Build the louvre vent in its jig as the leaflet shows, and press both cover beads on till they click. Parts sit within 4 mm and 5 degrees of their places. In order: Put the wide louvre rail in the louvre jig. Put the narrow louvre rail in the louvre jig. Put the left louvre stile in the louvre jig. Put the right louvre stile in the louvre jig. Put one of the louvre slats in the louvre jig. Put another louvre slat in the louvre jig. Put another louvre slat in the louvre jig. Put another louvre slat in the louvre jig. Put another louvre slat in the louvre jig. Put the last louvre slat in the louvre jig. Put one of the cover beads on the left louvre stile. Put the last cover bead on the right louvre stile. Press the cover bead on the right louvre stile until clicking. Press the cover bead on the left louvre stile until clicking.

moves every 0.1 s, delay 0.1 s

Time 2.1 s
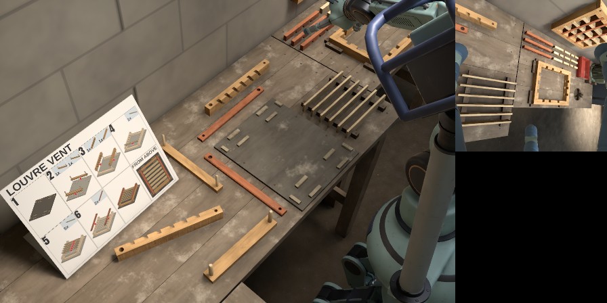C552 R570722538485566573582467547142t500418647i571541647m429541647e615648419

R501517499e500519499
R500521500e499521500
R499525500e499521502
R499523500e499520501
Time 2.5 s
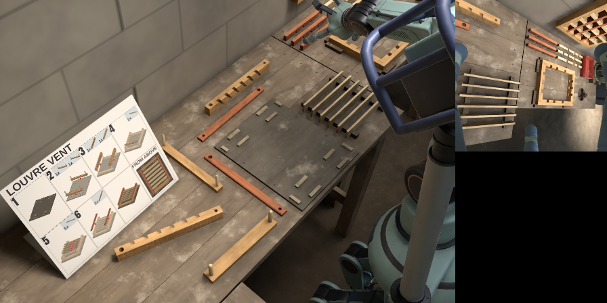C552 R570731538485566573582467547142t500418647i571541647m429541647e615657419

R500519500e499519500
R500519500e499519500
R500520501e499519501
R499519501e499519500
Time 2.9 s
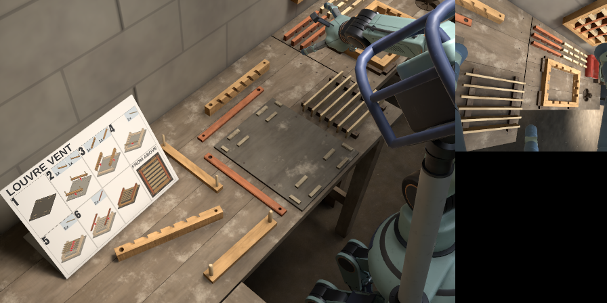C552 R570739538485566573582467547142t500418647i571541647m429541647e615663419

R499519500e499519500
R500519500e499519500
R500520500e498519500
R500520500e498520500
